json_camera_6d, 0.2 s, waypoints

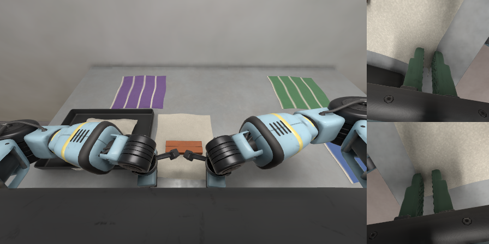R 95 197 470, 0 58 82, 10 -81 58, 13. L -108 193 472, -1 57 82, 10 82 -57, 13. Base. Head 0 55. Camera 1311, 0 -57 -82
{"right": {"position": [0.095, 0.197, 0.470], "rotation": [-0.995, -0.081, 0.057, 0.099, -0.812, 0.575], "gripper": 0.013}, "left": {"position": [-0.108, 0.193, 0.472], "rotation": [0.995, -0.081, 0.066, 0.104, 0.817, -0.567], "gripper": 0.013}, "base": [0.000, 0.000, 0.000], "head": [-0.001, 0.960]}

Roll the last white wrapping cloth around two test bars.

{"right": {"position": [0.095, 0.196, 0.473], "rotation": [-0.996, -0.069, 0.051, 0.086, -0.809, 0.581], "gripper": 0.007}, "left": {"position": [-0.108, 0.192, 0.476], "rotation": [0.994, -0.089, 0.069, 0.113, 0.816, -0.567], "gripper": 0.008}, "base": [0.000, 0.000, 0.001], "head": [0.013, 0.951]}
